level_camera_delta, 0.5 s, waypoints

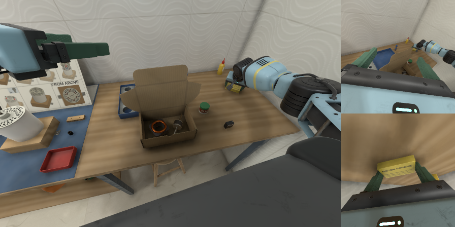R 405 486 640, 26 87 43, -85 -1 52, 84. L -179 97 266, 48 29 83, 87 -4 -49, 110. Base. Camera 1324, 0 76 65, 100 0 0

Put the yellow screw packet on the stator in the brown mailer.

R495471495500497500495 L500500500
